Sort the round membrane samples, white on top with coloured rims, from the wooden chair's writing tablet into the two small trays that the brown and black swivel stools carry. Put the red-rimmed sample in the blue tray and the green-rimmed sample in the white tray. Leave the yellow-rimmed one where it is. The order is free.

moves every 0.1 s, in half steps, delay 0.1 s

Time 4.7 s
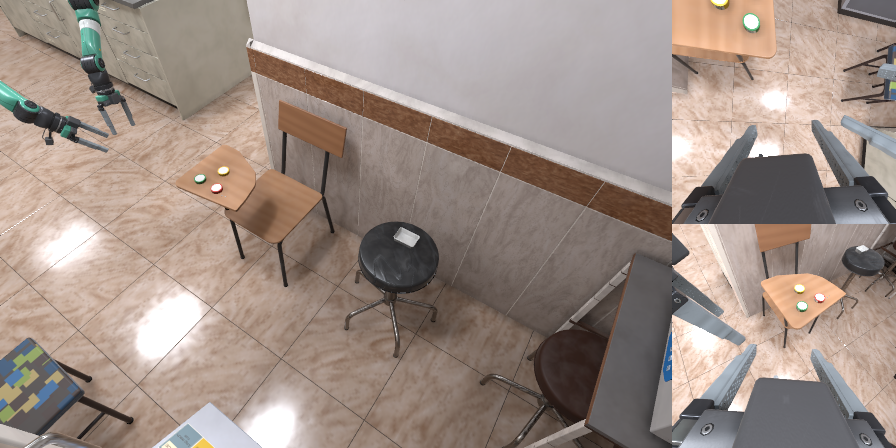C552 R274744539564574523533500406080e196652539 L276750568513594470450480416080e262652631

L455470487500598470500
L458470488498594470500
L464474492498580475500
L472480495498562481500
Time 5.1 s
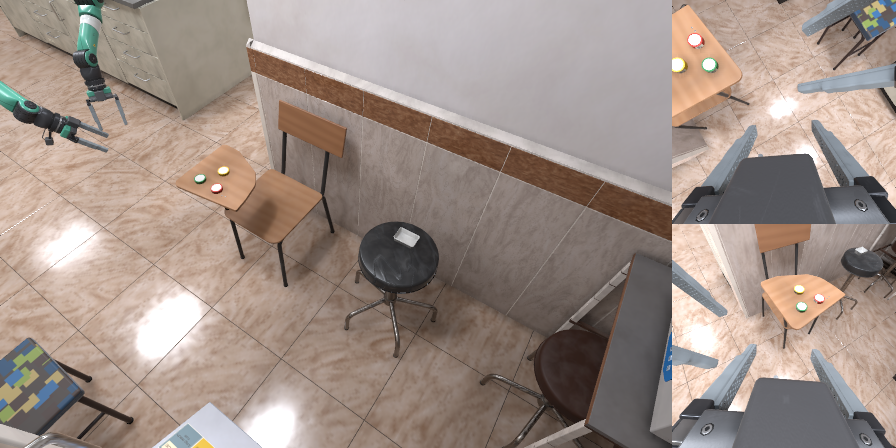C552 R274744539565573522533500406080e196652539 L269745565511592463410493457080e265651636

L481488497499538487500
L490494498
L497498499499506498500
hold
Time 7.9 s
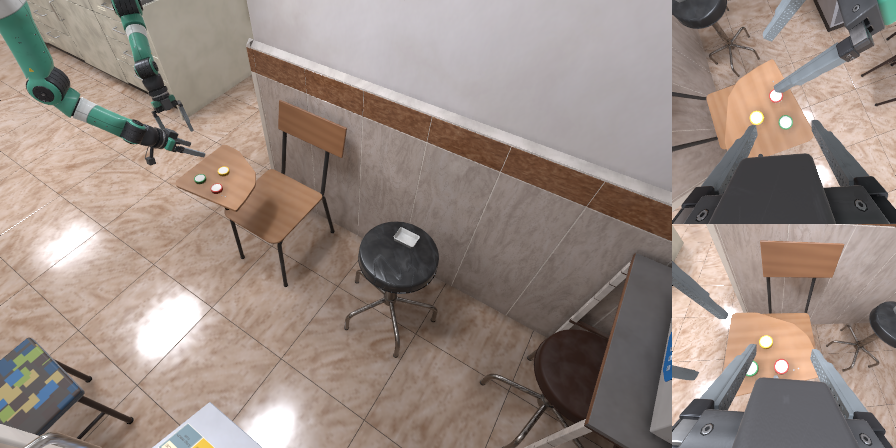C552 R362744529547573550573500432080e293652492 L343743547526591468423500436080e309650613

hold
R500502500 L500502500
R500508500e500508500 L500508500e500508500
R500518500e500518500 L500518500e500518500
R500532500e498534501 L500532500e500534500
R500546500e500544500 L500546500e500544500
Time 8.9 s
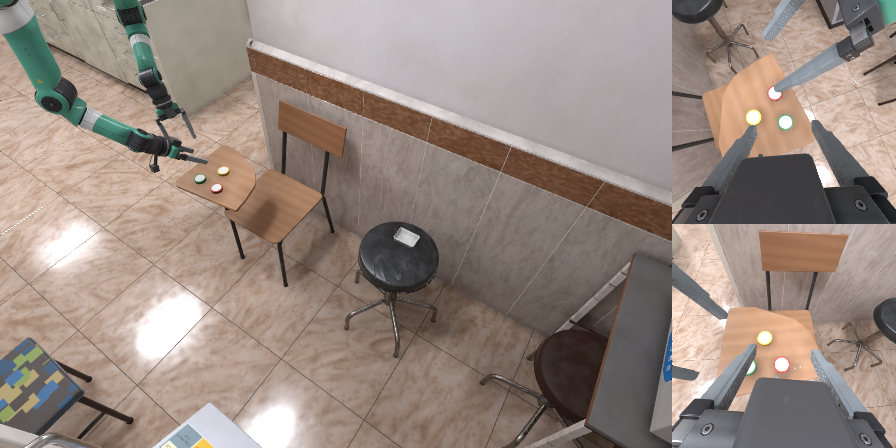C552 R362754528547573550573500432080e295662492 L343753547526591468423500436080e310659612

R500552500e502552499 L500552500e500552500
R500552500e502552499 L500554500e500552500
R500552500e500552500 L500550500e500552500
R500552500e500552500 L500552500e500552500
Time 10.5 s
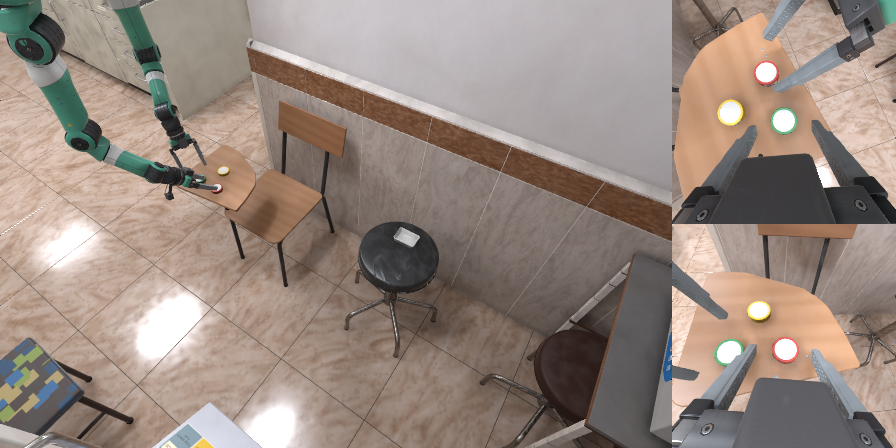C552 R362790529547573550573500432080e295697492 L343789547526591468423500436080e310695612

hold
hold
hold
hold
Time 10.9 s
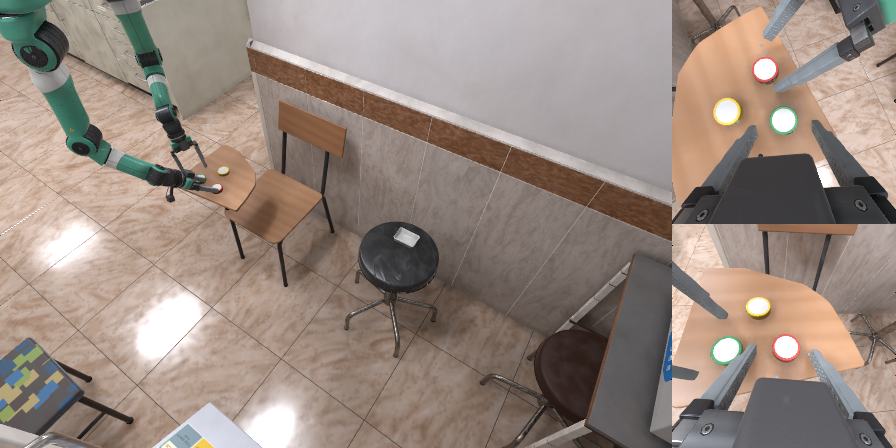C552 R362792529547573550573500432080e293700492 L343791547526591469423500436080e309698613

R503506501500502500500 L501506497
R505512502500504500493 L504512494500500500493
R513520505500506500500 L509522490
R517526508500508500490 L512528488500500500488
R520526511 L512532488
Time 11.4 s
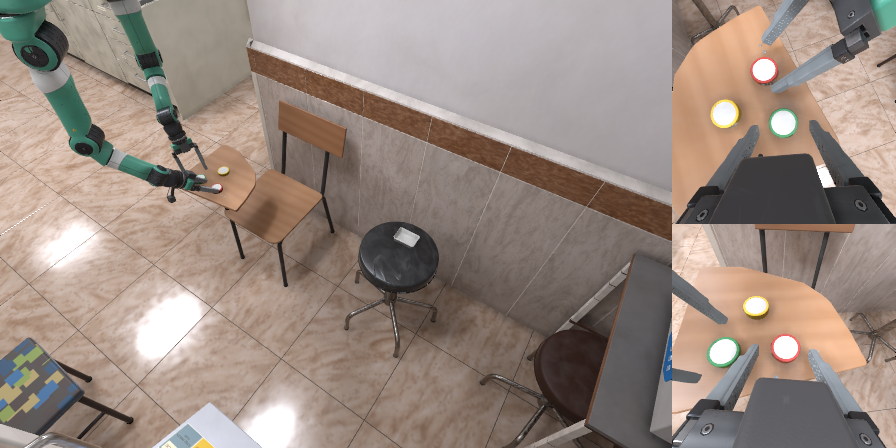C552 R363794529548573549572500430068e295701492 L344793546526591469423500436068e310699611

R516526512500504500500 L512530488
R511520510 L509526490
R508514508 L506518493
R504508505 L503510497
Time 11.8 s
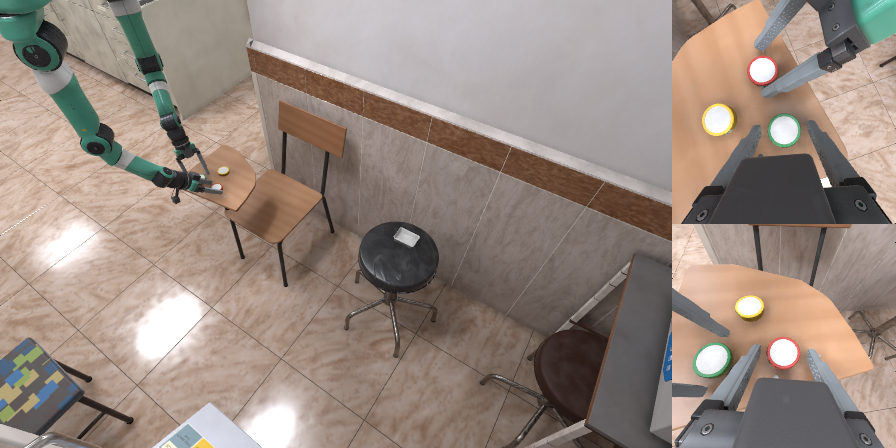C552 R366798531549573548570500428068e303701493 L346798544526591468423500436068e311700605

R501504502499500503497 L500504500500500500497
hold
hold
hold
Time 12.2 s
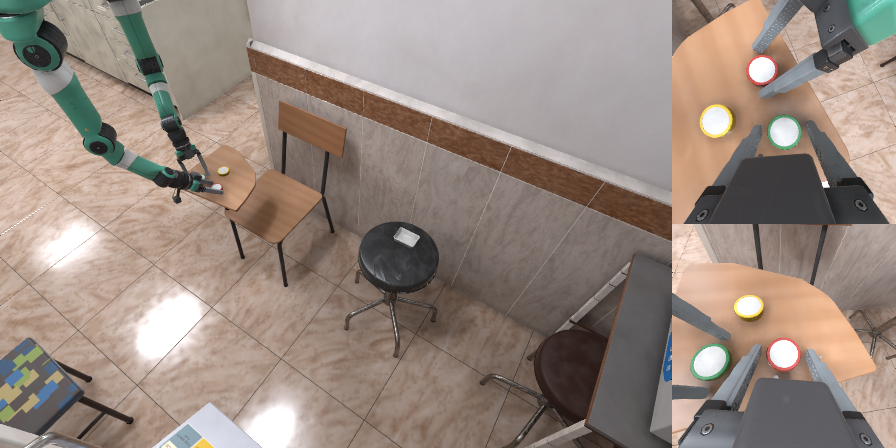C552 R366799531549574547570500428065e305701494 L346799544526591468423500436065e312700604

R500500500500500500482 L500500500500500500482
hold
hold
hold
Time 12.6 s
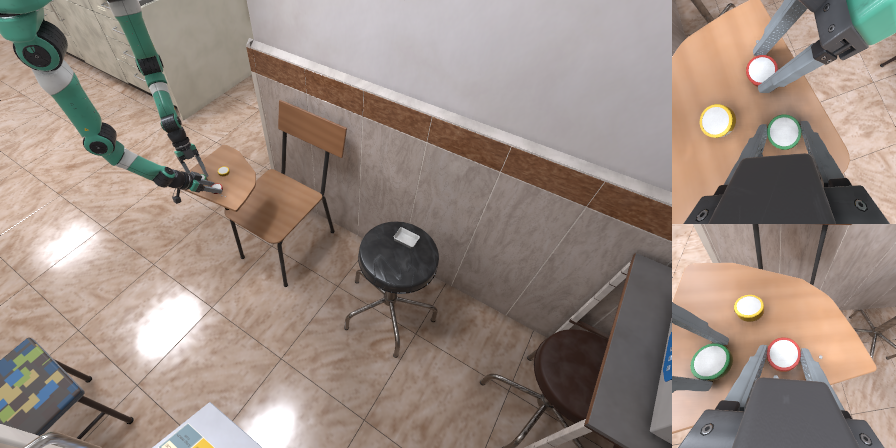C552 R366799531548574547570500428049e305701494 L346799544526591468423500436049e312700604

hold
L500500500500500500497
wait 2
R499490498 L498490501
R497478497502500499500 L497478503
R495456493 L496458506
R493438488502504499500 L497446508500498500500
R503422477501510502500 L504442514502490499500
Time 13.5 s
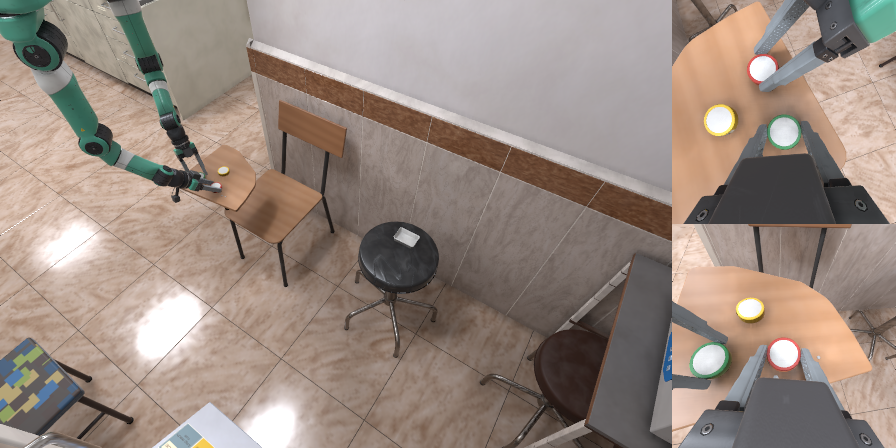C552 R366795531549573548570500428049e300701493 L346796544526591468423500436049e311700607

R513416466502520504500 L510448518501482497500
R529414452500530504500 L522460525500472496500
R540416441500538504500 L530472528499464492500
R543420433500544504500 L535480530498458490500
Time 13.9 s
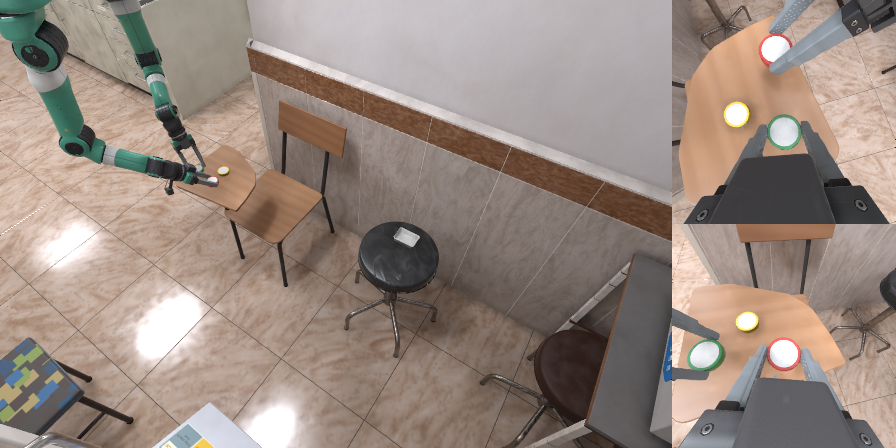C552 R367782526551574544563502422049e288699491 L347787547530591471429501430049e309698613

R540426426499548503500 L538482531497456488500
R534430424498548501500 L540480531494456487500
R529432422497548499500 L539476529493458488500
R524432420498546496500 L538476527490460487500
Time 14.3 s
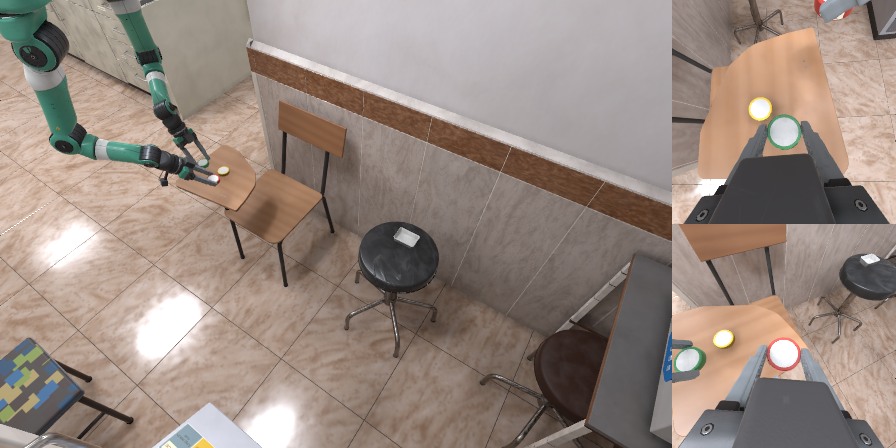C552 R374769514559576528541502409049e282698492 L353783553541589479449503414049e309697615

R519432419498546496500 L536476523490464487500
R514434422498546495500 L530480518490470487500
R512438427498542495500 L520484511492480491500
R509450441498534495500 L511490506
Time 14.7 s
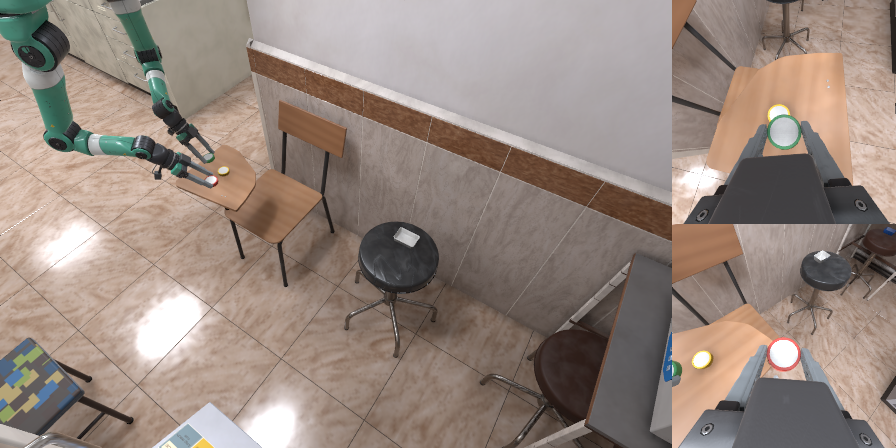C552 R377757500566575511515501401049e278696493 L359779557552584484469501405049e308697616

R506464458498524496500
R503480477498514496500 L503498501499498498500
hold
hold
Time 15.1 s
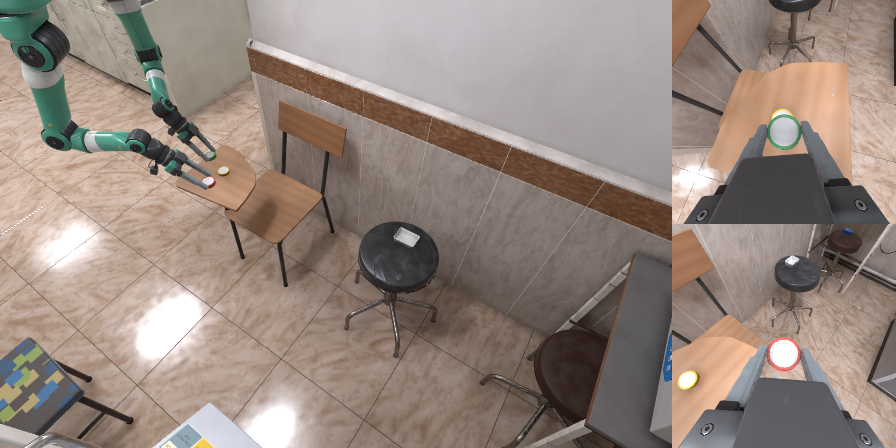C552 R379750492568573499498500400049e276696494 L360778557554582484473499404049e308697617

hold
hold
B501499501
B504496503
B507492506
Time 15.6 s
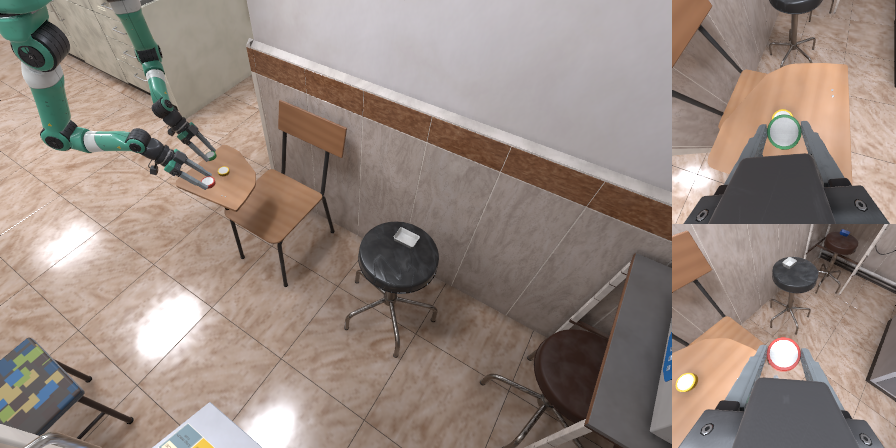C552 R379750492569573498497500400049e276696494 L360778558555582484474499403049e309697617

B511488509
B514484512
B517481514
B520478516
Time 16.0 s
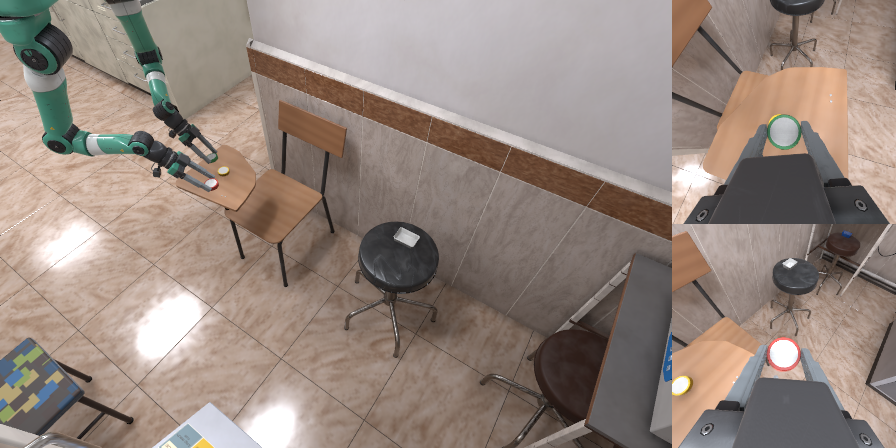C552 R383750489569573499500500400049e281696488 L363778554555582486476499403049e310697612

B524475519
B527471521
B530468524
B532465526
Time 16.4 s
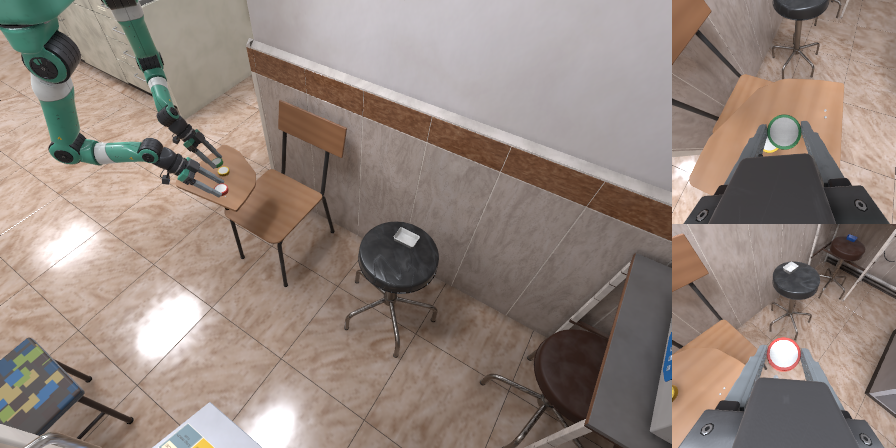C552 R394750482569573503505500400049e291696476 L371778546556582488481499402049e315697601

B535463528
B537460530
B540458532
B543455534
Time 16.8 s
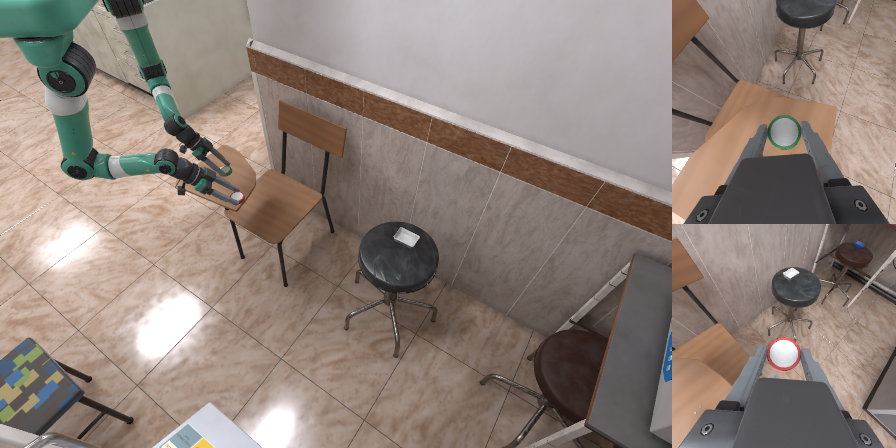C552 R410750472568573508512500401049e308696459 L382778534557582493489499401046e322697585

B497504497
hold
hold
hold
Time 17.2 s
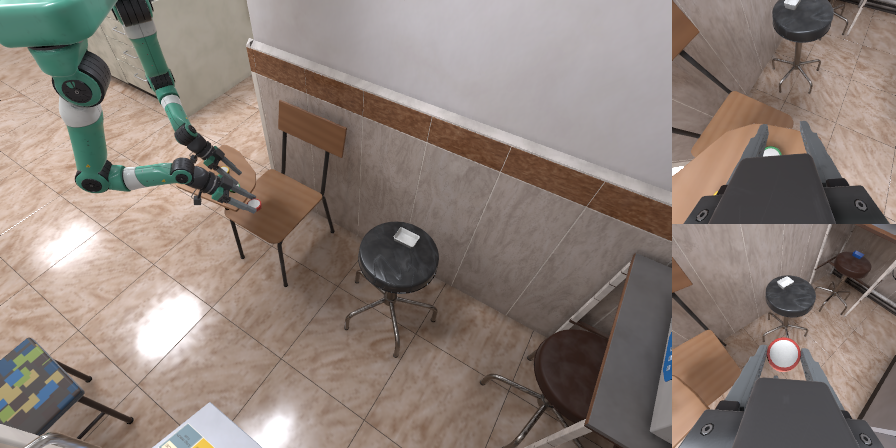C552 R418749468568572510515499401049e314696454 L389777528557582493490498400046e326697580

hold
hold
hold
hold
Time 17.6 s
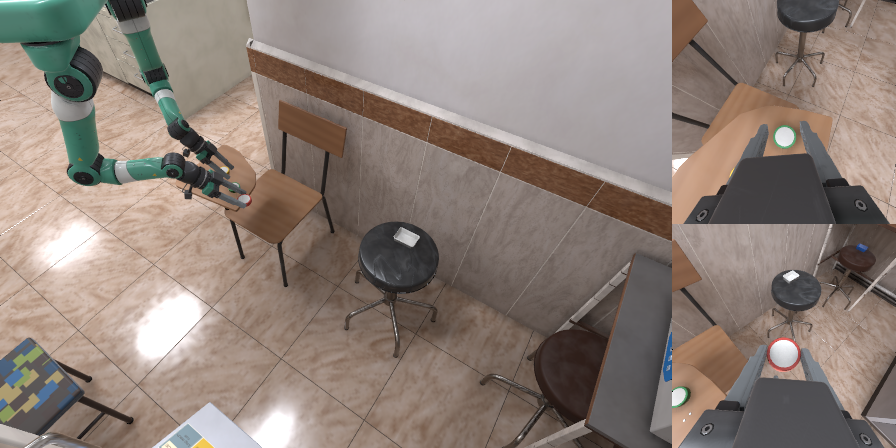C552 R413750471568573510514500401049e312696455 L384778533556582494490499400046e324697582

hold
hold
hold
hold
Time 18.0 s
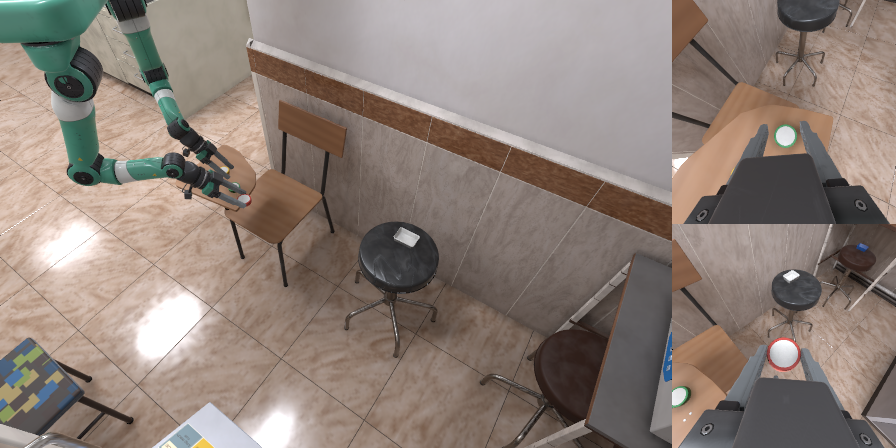C552 R414750470568573509514500401049e313696455 L385778532557582494490499400046e324697582

hold
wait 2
L500508500501500502534
L497518499501500506500
L494534501501502513500
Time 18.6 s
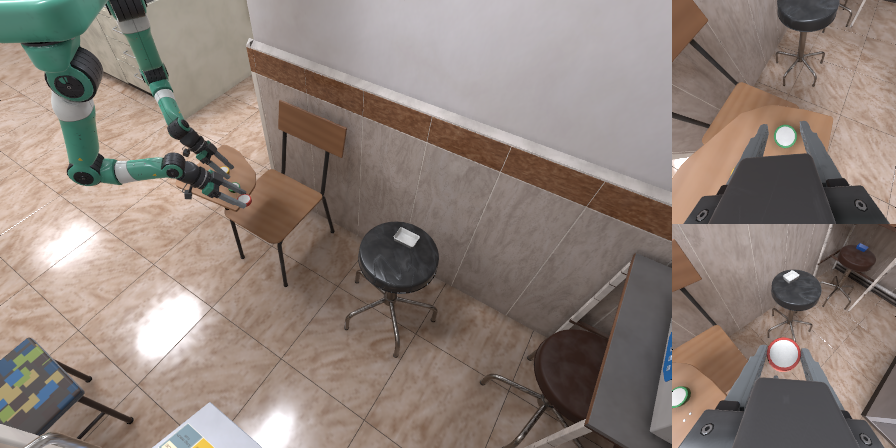C552 R414750470568573509514500401049e313696455 L385778532557582494490499400046e324697581

L490548502502502519500
L488558503503502521500
L487558501503502523500
L490548502504502518500
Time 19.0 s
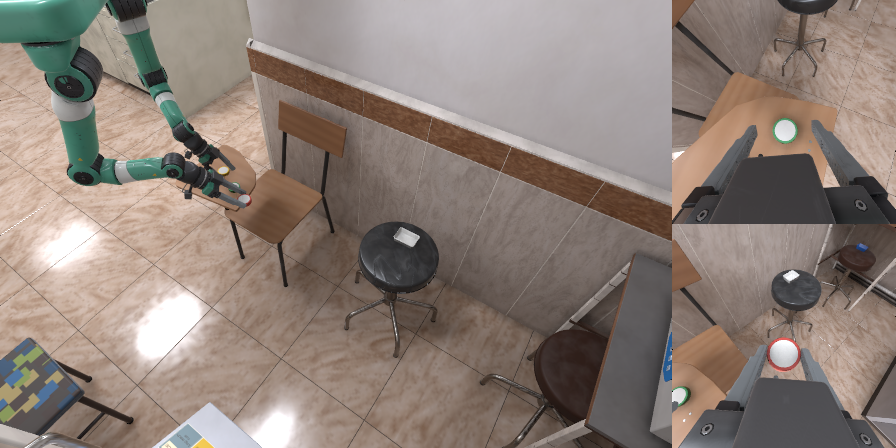C552 R414750470568573509514500401049e313696455 L384785532549587494490499401080e324698577

L492534501504500514500
L496520502
hold
L500502500
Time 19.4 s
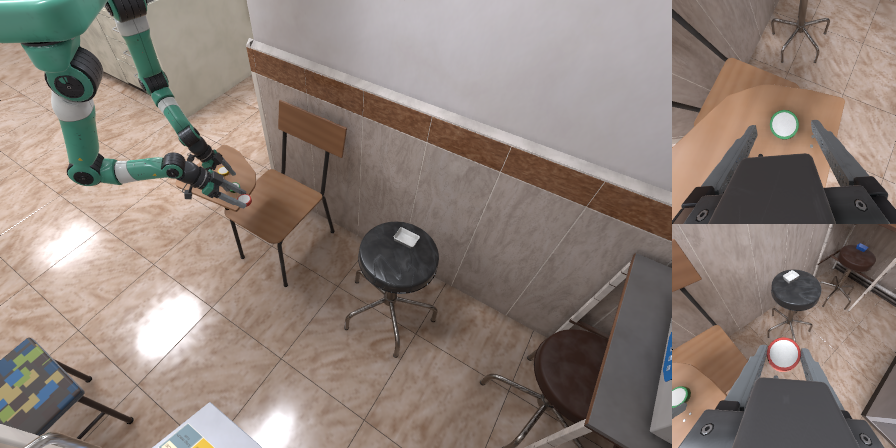C552 R414750470568573509514500401049e313696455 L382792532541591496489500401080e326699572

hold
hold
L502504499498500501497
L502510499498500501492
L506518499
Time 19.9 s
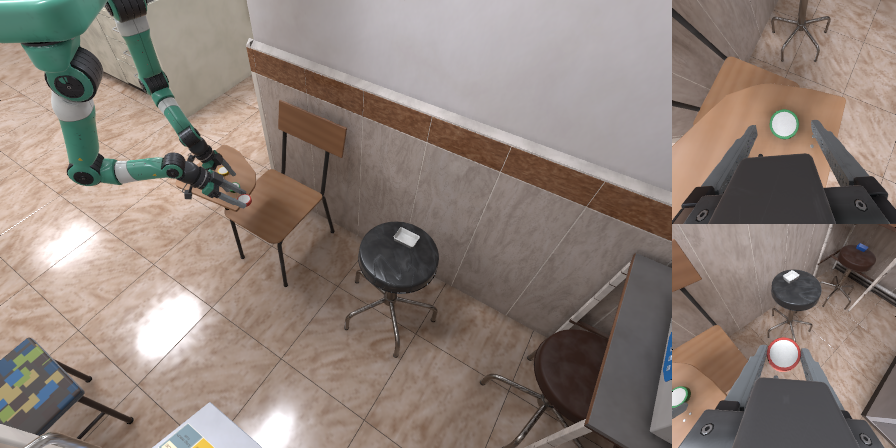C552 R414750470568573509514500401049e313696455 L383793532541591495489500401078e326699572

L508524499500500500496
L510526498
L510524498
L508518499
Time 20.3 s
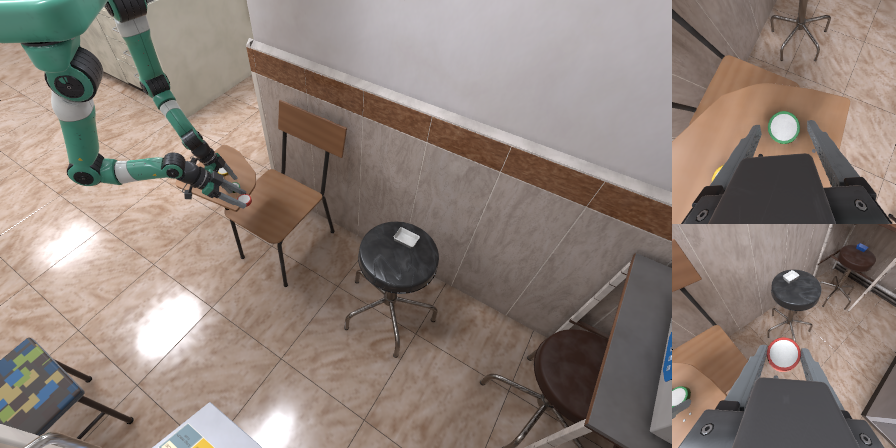C552 R414750470568573509514500401049e313696455 L384797532541591495489499401068e327700569

L506512499
L503506501
L501504502500500500497
hold
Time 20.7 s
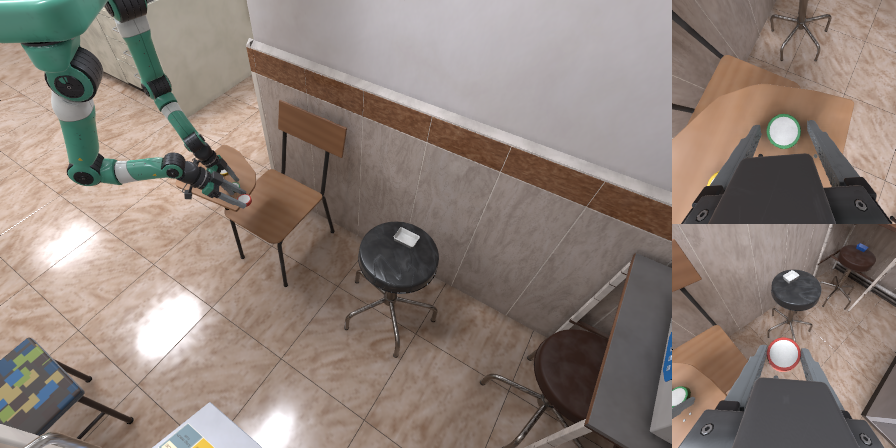C552 R414750470568573509514500401049e313696455 L385799532541591495489499401068e329700567

L500500500500500500497
hold
L500500500500500500482
hold
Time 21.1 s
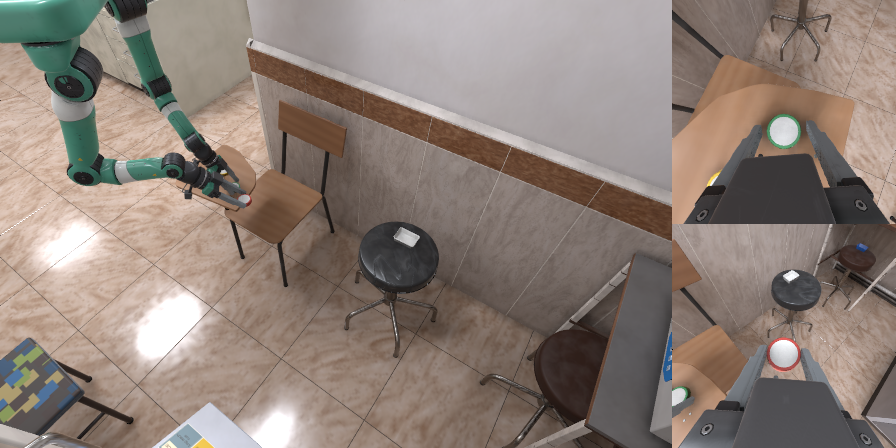C552 R414750470568573509514500401049e313696455 L385799532541591495489499401058e329701567

hold
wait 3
L498492501
L496480502
L496462500
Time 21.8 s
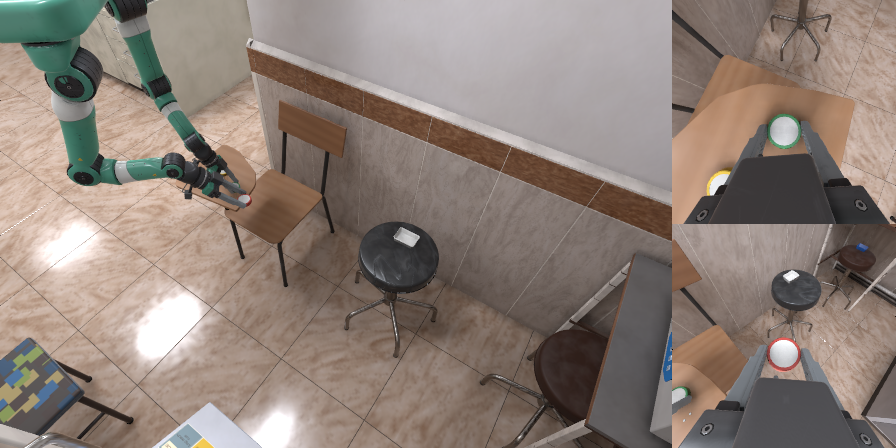C552 R414750470568573509514500401049e313696455 L385799532541591495489500401049e329700567

L494446501
L496436500500500496500
L496432502501498488500
L503436501500498480500
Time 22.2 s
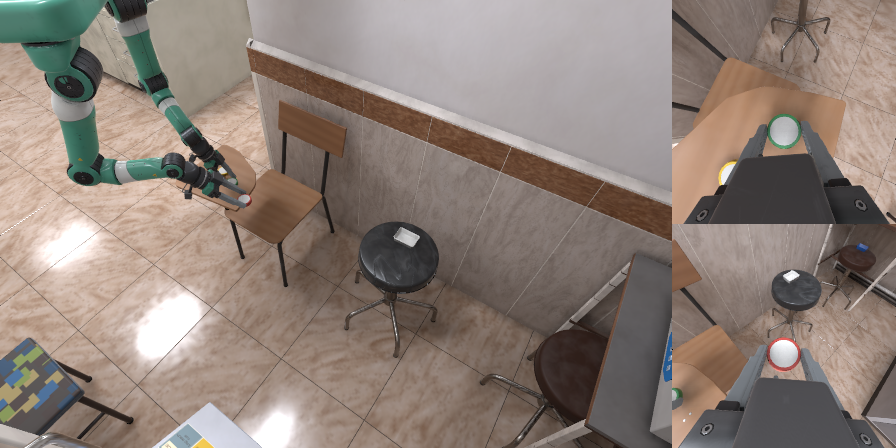C552 R414750470568573509514500401049e313696455 L384791532541591495489500401049e325699572

L506440499498498475500
L510452498496498476500
L509464496494500481500
L507480495494500487500
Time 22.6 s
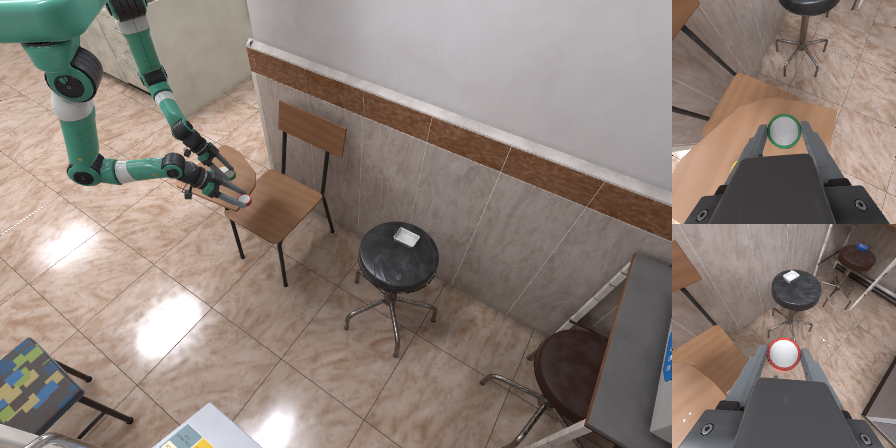C552 R414750470568573510514500401049e313696455 L384780532552585495490500400049e324697579

hold
hold
hold
hold
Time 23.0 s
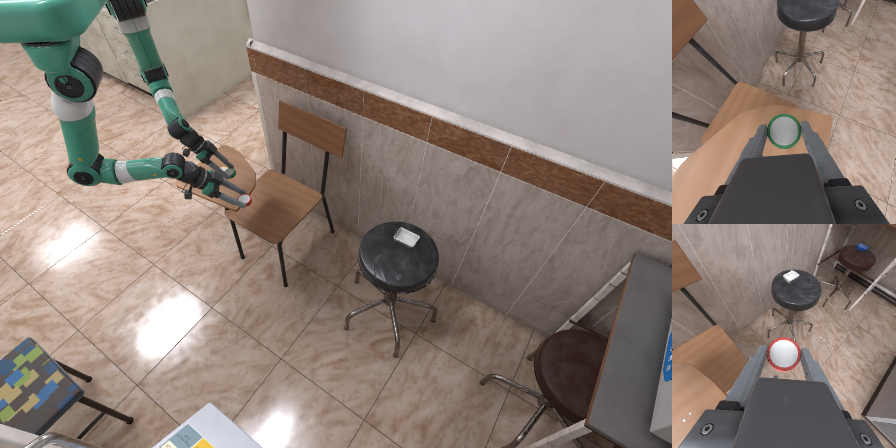C552 R414750470568573509514500401049e313696455 L385778532556582493490498400049e324697582

hold
B503497503
B507493506
B511488509
B514483512
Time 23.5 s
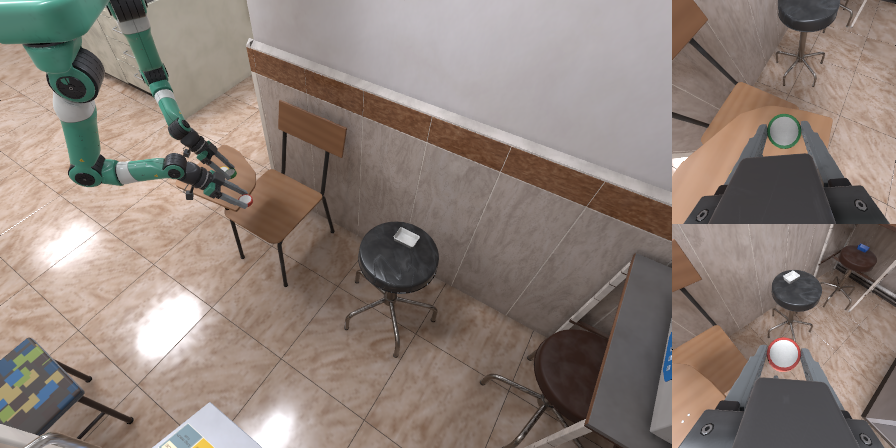C552 R416750469568573510515500401049e314696454 L386778531557582494491498400049e325697580

L500500500 B518479516
B522476519
B526473521
B529469524
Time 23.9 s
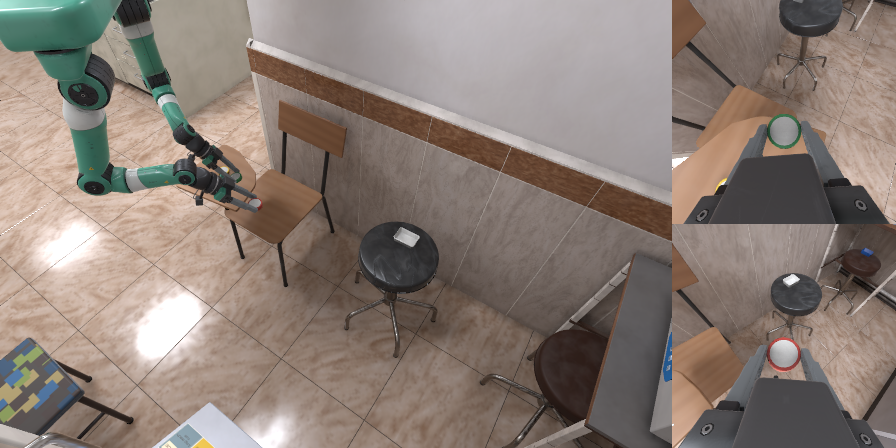C552 R426750465568573513520499402049e324696445 L393778525557582496496498400049e329697572

B532465527
B535462530
B538459532
B541456534
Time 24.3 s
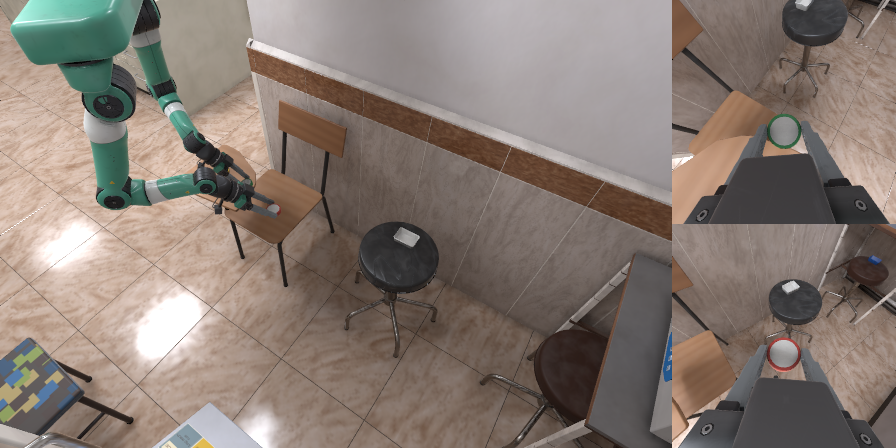C552 R443750458566573518527499404049e342696432 L406778516557582501504498400049e337697559

B544453536
B546451539
B548449541
B550447542
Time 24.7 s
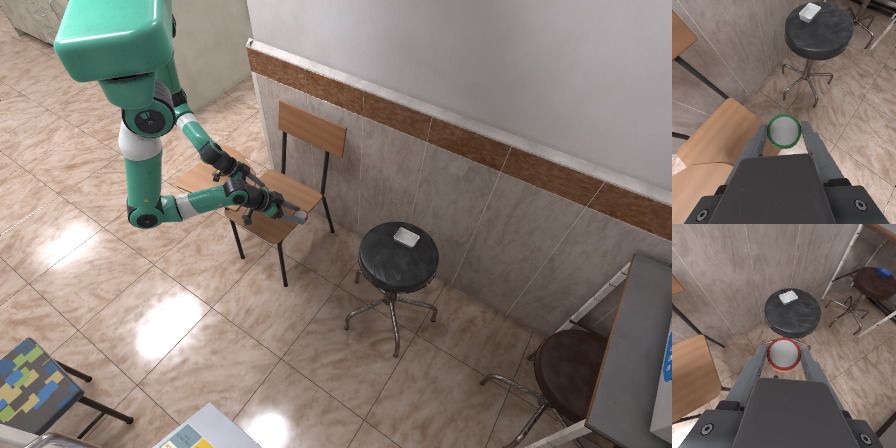C552 R467750452564573525537499407049e368696415 L424778505557582507514498401049e351697541

B552446543
B554444544
B555443545
L500500500501500502500 B555442546
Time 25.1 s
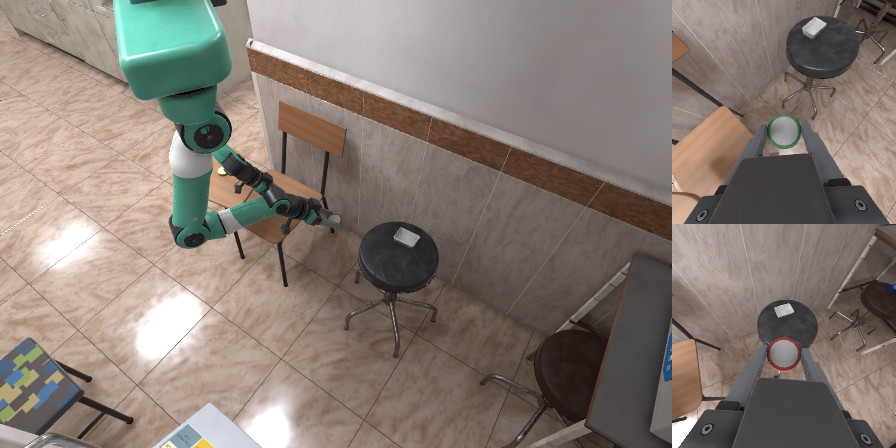C552 R495750447561573532548500412049e400696399 L446778495555582513526498403049e369697522

L502500499 B556442546
B556441546
B556441546
B556442547
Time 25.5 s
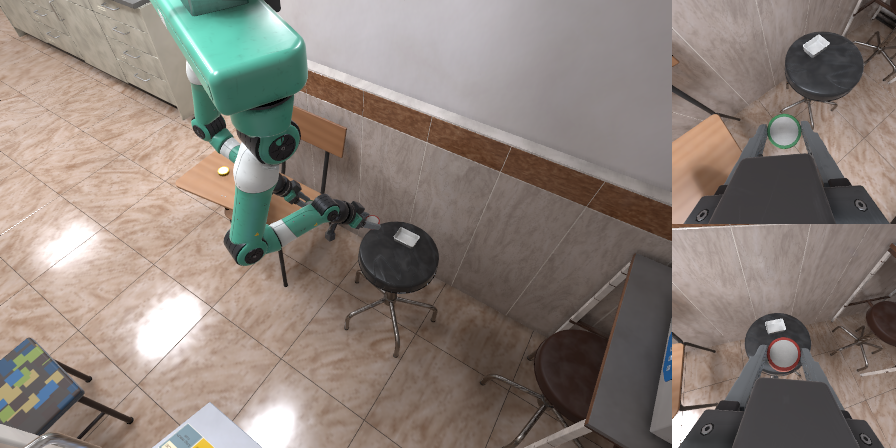C552 R526750446556573540559499419049e438696386 L471778487553583520538499407049e391697504

B556443546
B555443545
B553444544
B552445543
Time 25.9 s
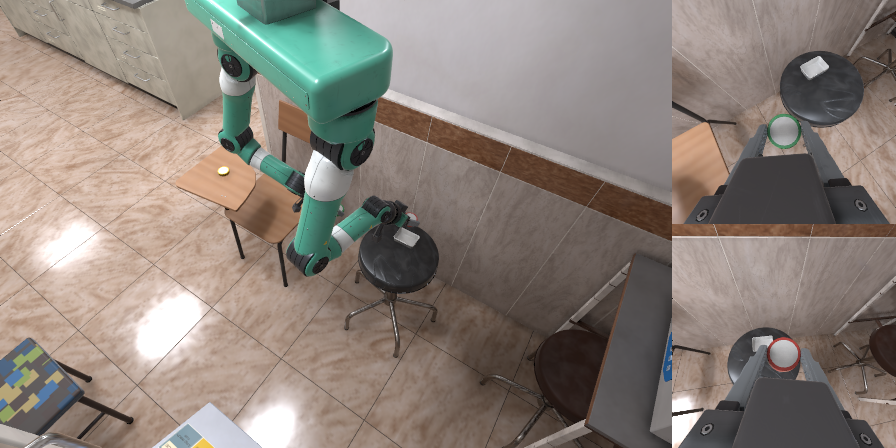C552 R556750449550573547568499427049e477696379 L497778482550583527549499413049e415697489

B550447542
B549449540
B546451539
B544454537
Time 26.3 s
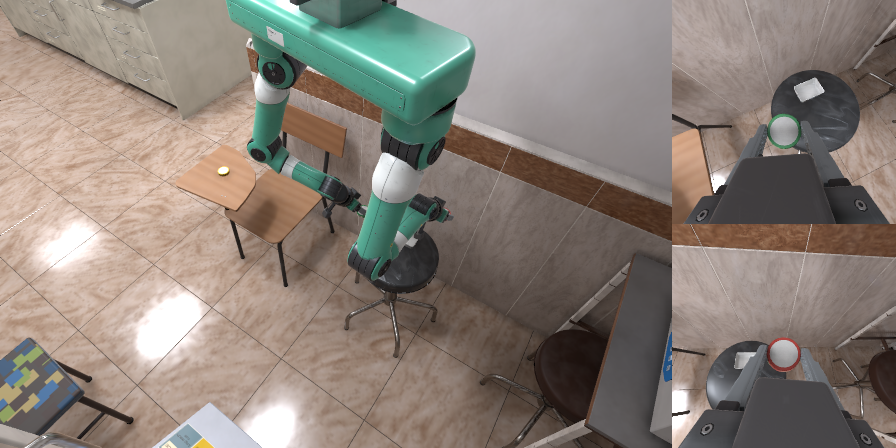C552 R583750454545573552576499435049e513696376 L520778481546583532559499419049e438697478

B541456535
B538459532
B535462529
B532466527
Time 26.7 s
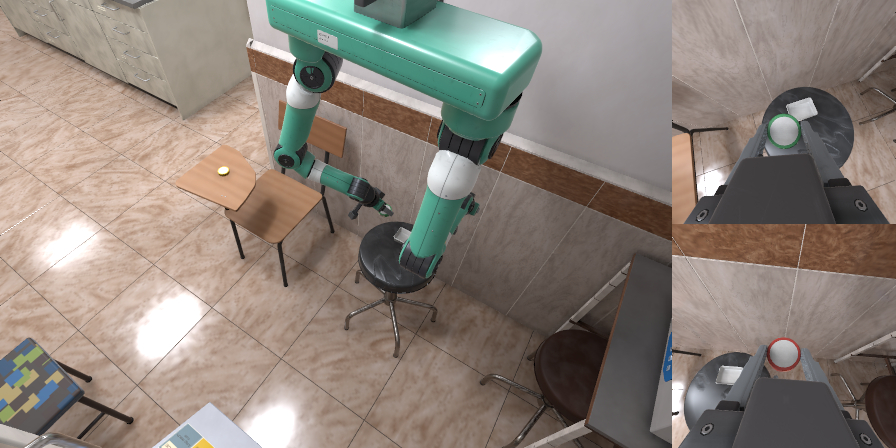C552 R604750462540573556582499443049e543696376 L539778482543583537567499425049e459697471

B529469524
B525472522
B522476519
B518480516
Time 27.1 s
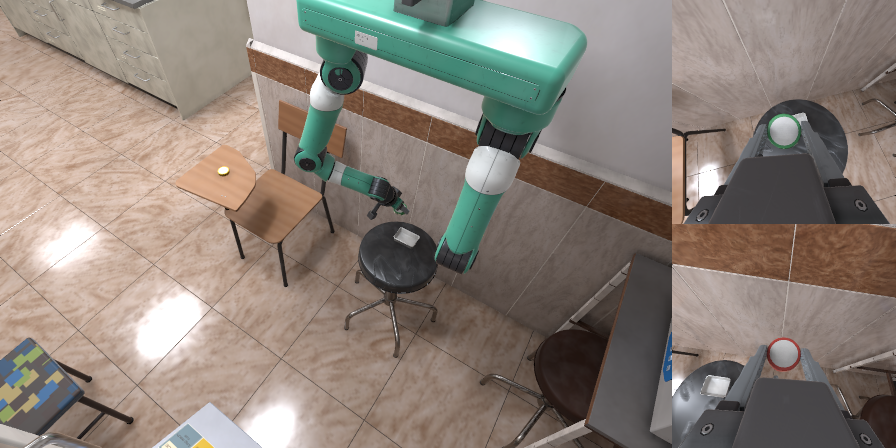C552 R619750468536573559586499449049e564696379 L552778484540583540571499430049e474697468

B515484512
B511488509
B507492506
hold
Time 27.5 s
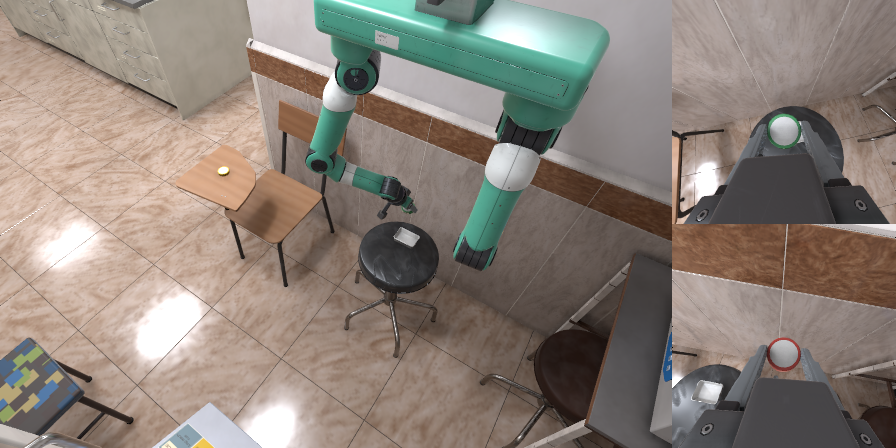C552 R625750471534573560587499451049e576696381 L559778485539583541573499432049e482697466

hold
hold
hold
hold
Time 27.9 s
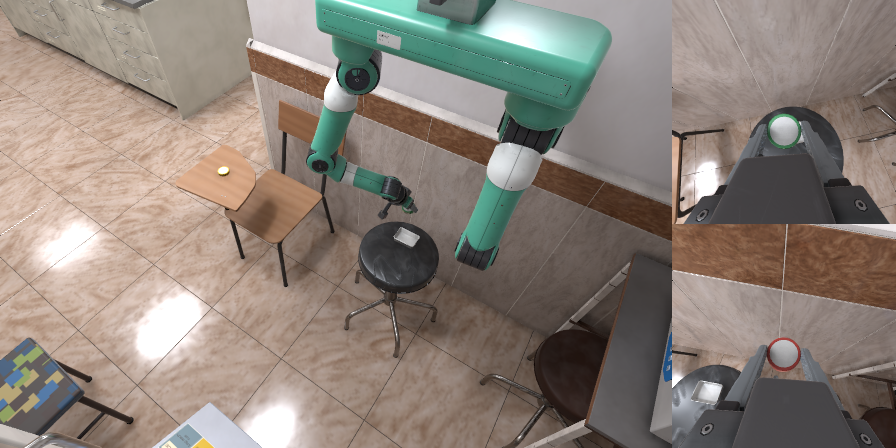C552 R626750471533573560588500452049e577696381 L559778485539583541574499433049e483697466

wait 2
R500508500e500508500 L500508500e500508500
R500522500e500522500 L500522500e500522500
R500542500e500540500 L500542500e502540499
R500558500e501550502 L500558500e504552498
